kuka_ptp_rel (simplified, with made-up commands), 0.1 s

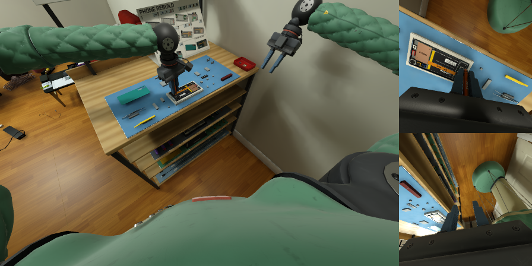R joints 76 79 -70 111 -60 93 -81, 614 -456 157, -21 45 -87, -91 -41 0, 34. L joints 94 28 -95 113 92 -86 -58, 658 -32 86, 0 0 -100, -61 79 0, 12. Torso joints 569. Base. Camera 130 -22 495, 54 -13 -83, -24 -97 0

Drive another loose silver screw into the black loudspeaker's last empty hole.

L: PTP_REL {A1 0.33, A2 -0.07, A3 -0.35, A4 -0.03, A5 0.22, A6 0.29, A7 11.96}
L: GRIP(0.2)
